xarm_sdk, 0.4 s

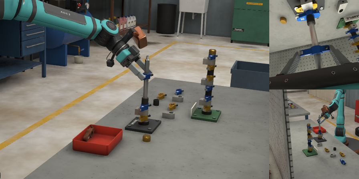R 409 525 216, 73 22 -64, -29 96 0, 82. Camera 1331 -882 615, -55 79 -26, 82 58 5
arm.set_servo_cartesian([408.5, 525.3, 216.5, -180.0, 50.0, -163.1])
arm.set_gripper_position(636)

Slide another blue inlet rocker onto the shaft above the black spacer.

arm.set_servo_cartesian([408.0, 525.3, 143.6, -180.0, 49.9, -163.1])
arm.set_gripper_position(563)
